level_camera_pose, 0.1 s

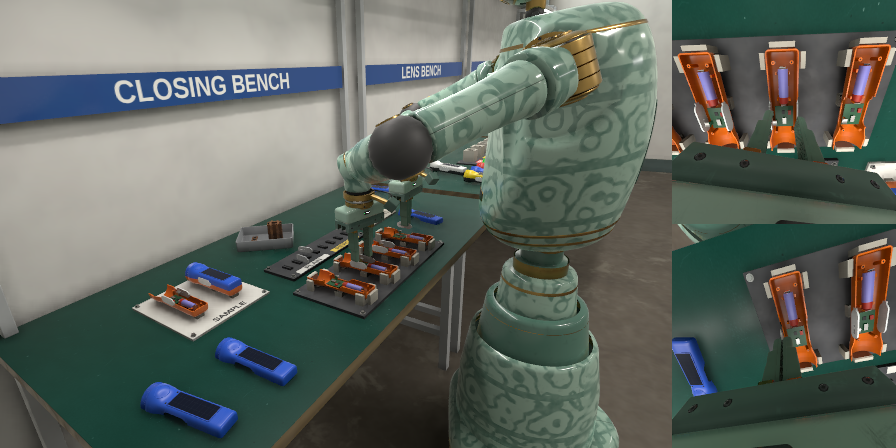R 170 389 1040, 0 100 0, -59 0 -81, 1. L 38 396 861, 1 100 0, -77 1 -64, 31. Base. Camera 452, -2 35 94, 100 5 0
R543597510500600500441500419001 L510599465501600500423501436031 B500500500

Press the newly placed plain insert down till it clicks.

R543597510500600500441500419000 L510599465501600501423501436031
